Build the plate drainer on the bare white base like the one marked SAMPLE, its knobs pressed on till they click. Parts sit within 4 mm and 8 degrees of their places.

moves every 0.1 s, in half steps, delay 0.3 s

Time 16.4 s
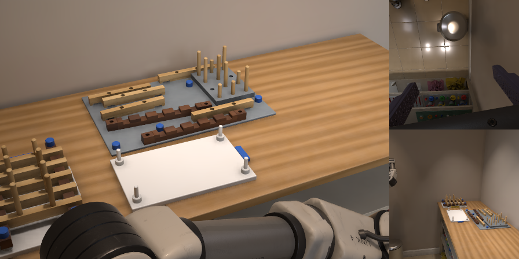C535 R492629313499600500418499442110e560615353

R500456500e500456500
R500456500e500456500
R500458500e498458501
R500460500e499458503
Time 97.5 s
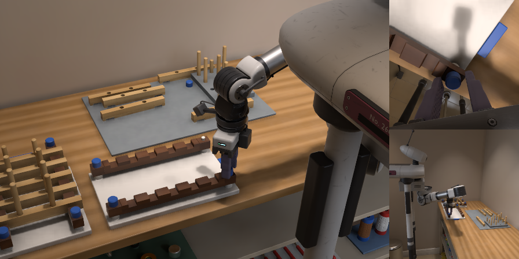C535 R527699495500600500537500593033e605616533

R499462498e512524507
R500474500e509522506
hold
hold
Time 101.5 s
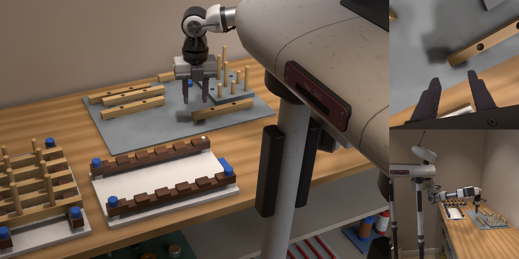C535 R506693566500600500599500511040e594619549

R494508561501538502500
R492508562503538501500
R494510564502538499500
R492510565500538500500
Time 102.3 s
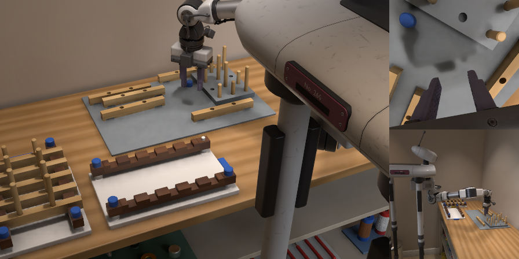C535 R503697592500600500590500457040e584623553

R492512572501538502500
R492516569502534499500
R493520559502528499500
R494522539500518500500
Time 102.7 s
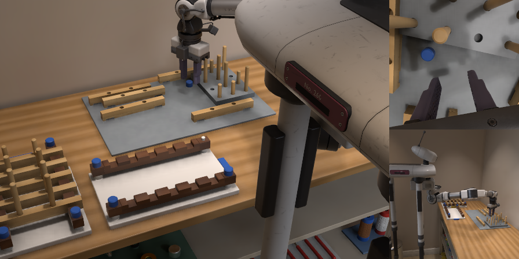C535 R502699606500600500575500434040e577626555

R498520523501508502500
R499512510
R499504503502502499500
hold
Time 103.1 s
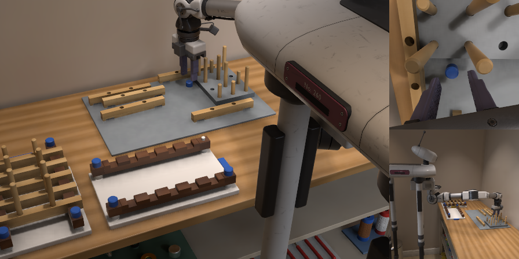C535 R501703617500600500562500422040e567632556

R500500500500500500500
hold
hold
R502516499
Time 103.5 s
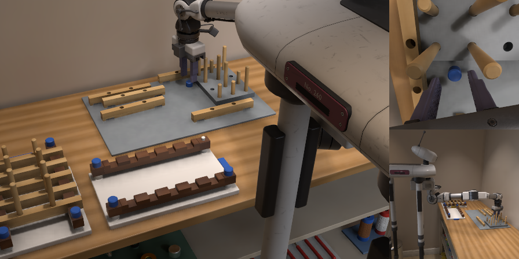C535 R500704617500600501561500421040e566633557

R502530499
R502532499
R500522500
hold
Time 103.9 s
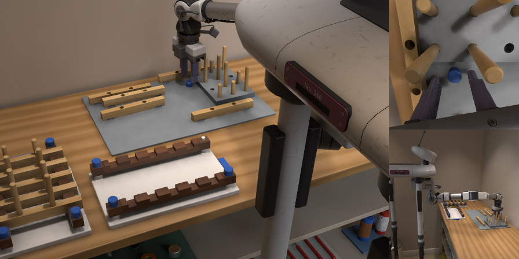C535 R501707617500600500561500421040e567634557

R500504500
hold
R500500500500500500460
hold
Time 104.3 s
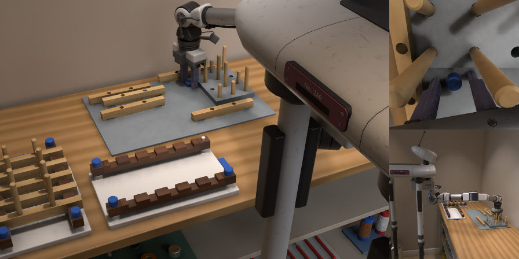C535 R501710617500600500561500421040e567636557

hold
hold
hold
hold
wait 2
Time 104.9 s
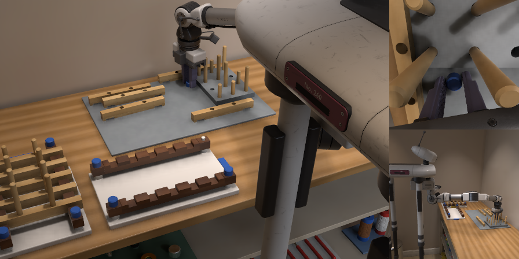C535 R501710617500600500561500421021e567636557

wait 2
R500486500
R501470494
R504454473500498500500
R506450446500496500500
R511458417500494500500e565458489
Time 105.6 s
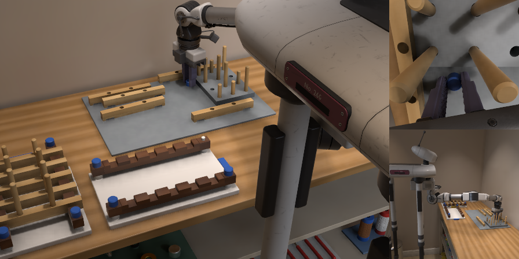C535 R501708617500600501561501421021e567635557

R514474396498492501500
R514484386498490501500
R515486383497490499500
R515486383497490499500
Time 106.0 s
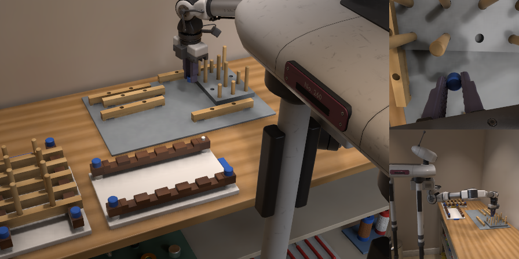C535 R502699605500600501564501423021e575627555

R515488383499488498500
R515488383499488498500e540474481
R515488383497488499500e540502488
R513486384498490501500e538508489
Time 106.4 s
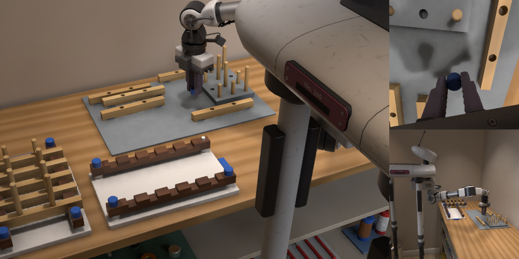C535 R505696581500600501569501428021e588620551

R513488384498490501500
R515486383499490498500e517486489
R514488386499490498500e516512499
R513498399497492499500e510522505
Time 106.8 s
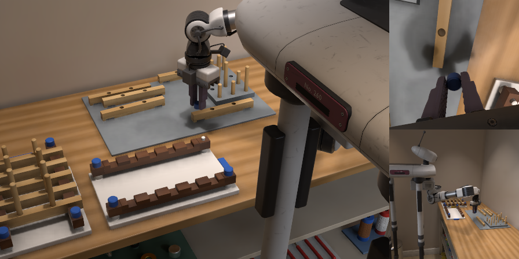C535 R508694557500600501575501434021e596617548

R510510415498494501500e503514505
R507518445498496501500
R503522472
R499516491
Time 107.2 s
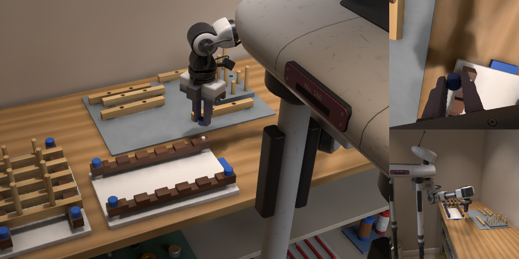C535 R511693535500600501579500438021e599618547

R499506498
hold
hold
R500504500
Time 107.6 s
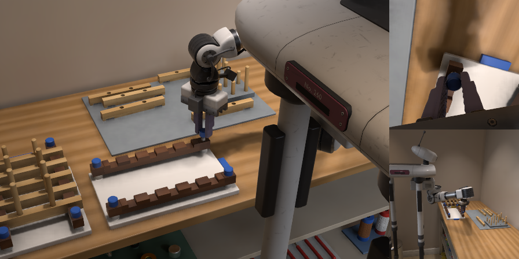C535 R512696529500600500580500439021e598619548

R498508501
R499514498
R500514500
R500514500
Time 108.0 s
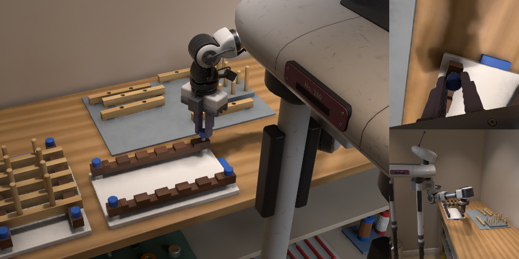C535 R512697529500600500580500439021e598619548

R500510500
hold
R500502500
hold
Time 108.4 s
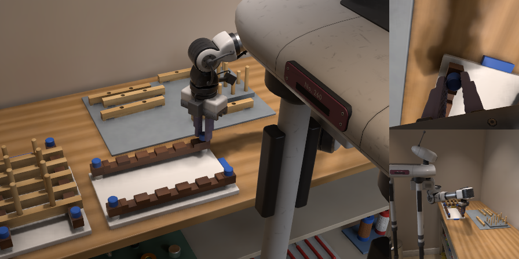C535 R512699529500600500580500439021e598620549

hold
R500502500500498500510
R500502500500498500509
hold
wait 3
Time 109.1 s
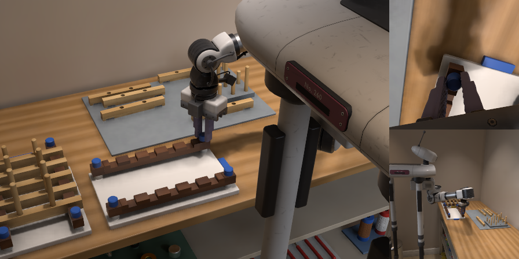C535 R512699529500600500580500440021e598621549

R500492500
R500480500
R500474500
R500478500
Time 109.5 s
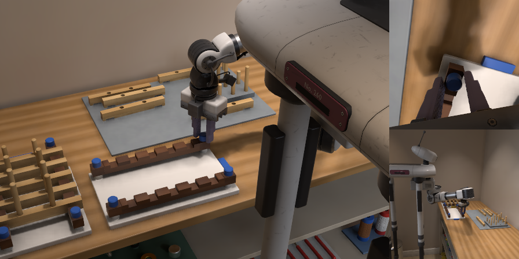C535 R512700529500600500580500440030e598621549

R500488500
hold
hold
R500500500500500500470
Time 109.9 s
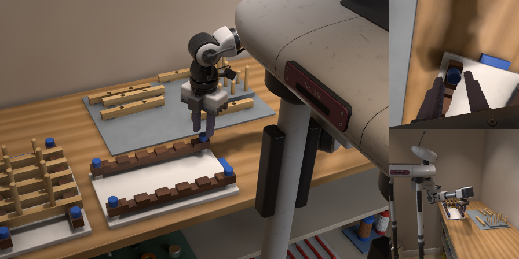C535 R512695529500600500580500440030e598619548

hold
hold
hold
hold
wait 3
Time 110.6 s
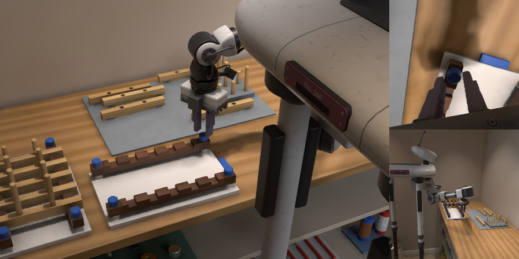C535 R512695529500600500580500440019e598618548

R500502500
R500506500
R500512500
R500518500
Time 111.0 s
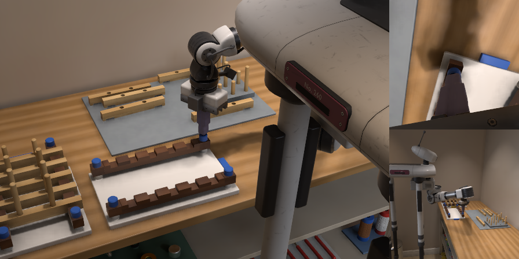C535 R512695529500600500580500440000e598618548

R500522500
R500532500
R499538498
R499540498
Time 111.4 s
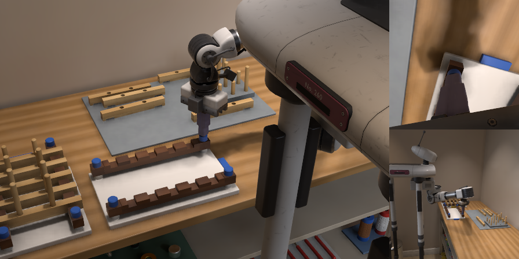C535 R512696529499600501580501440000e598619548

hold
R498504504500500500510
R498504504500500500505
hold
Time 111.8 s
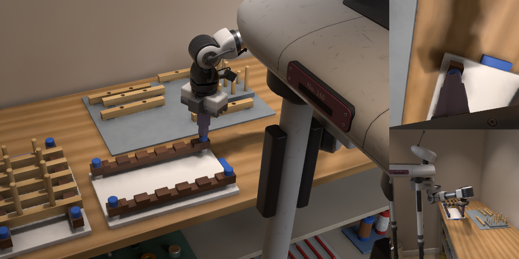C535 R512696529499600502580502440000e598619548

hold
hold
R501504497
R498502501
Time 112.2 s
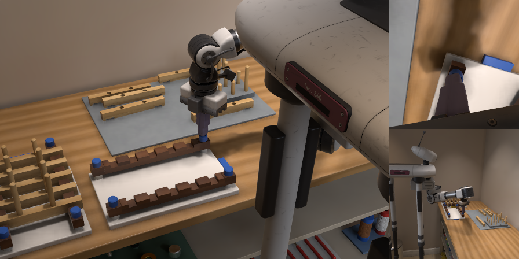C535 R511696530499600502580502440000e598619548

R498500501
hold
R500500500498502501500
R499500498497502499500
R499498498
R499496498500500500529
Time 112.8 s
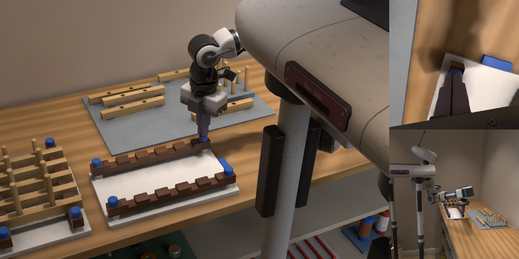C535 R511696530500600501580501440000e598618548

hold
hold
hold
hold
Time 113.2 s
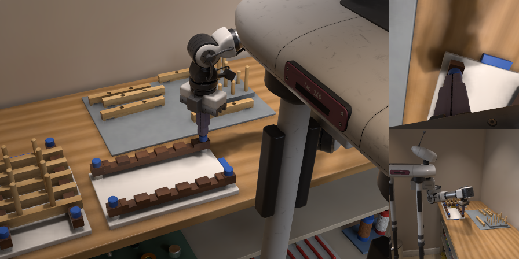C535 R511696529500600500580500440000e598618548

hold
R500504500
R500514500
R500522500
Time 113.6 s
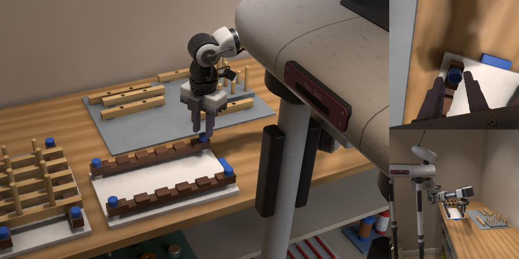C535 R511696529500600500580501440029e598618548

R500520500
R500512500
hold
hold
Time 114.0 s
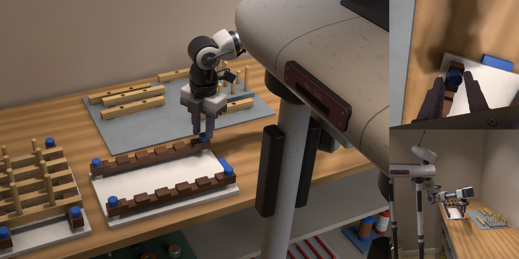C535 R511698529500600500580501440029e598619548

R500500500500500500497
R500500500500500500496
hold
hold
R500500500500500500497
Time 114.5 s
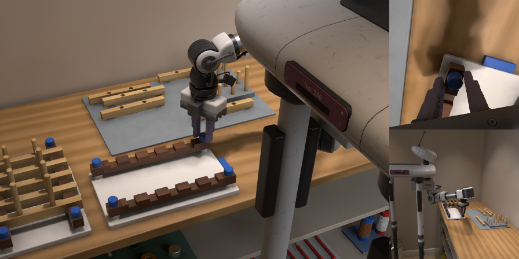C535 R511700529499600500580501440029e597620549

hold
R501500502500500500497
hold
hold
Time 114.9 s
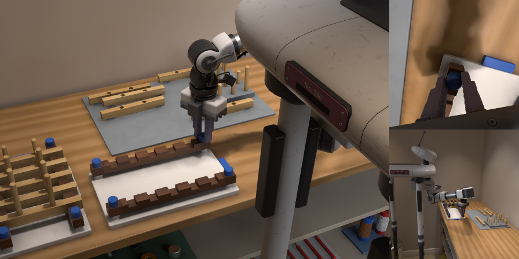C535 R512700529500600500580500440021e597620549

R498498501500500500496
R498492501500500500509
hold
R500492500
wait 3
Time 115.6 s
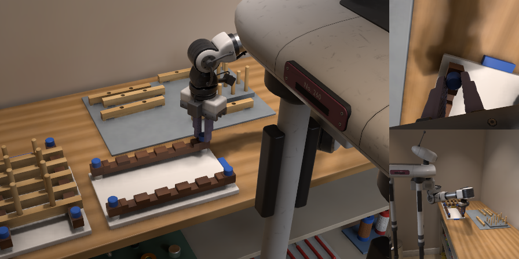C535 R511699529500600500580500440021e597620549

hold
R500498500500500500511
hold
hold
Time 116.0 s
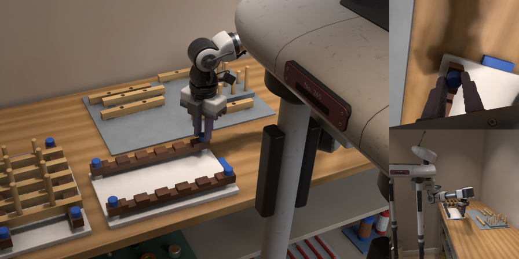C535 R511699529499600500580501440022e598620548

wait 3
R500490500
R499478503
R484466515500504500500
R463466531500508500503
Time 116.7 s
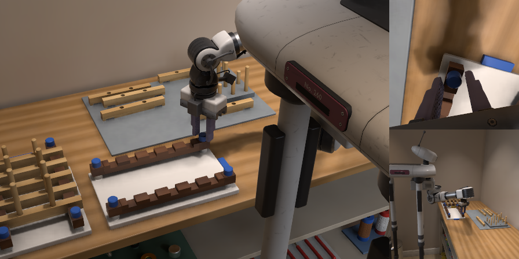C535 R511698529499600500580501440033e598620548

R440478551500512500500
R425494565500516500500
R416506573500520500500
R415510574500522500500e421520522
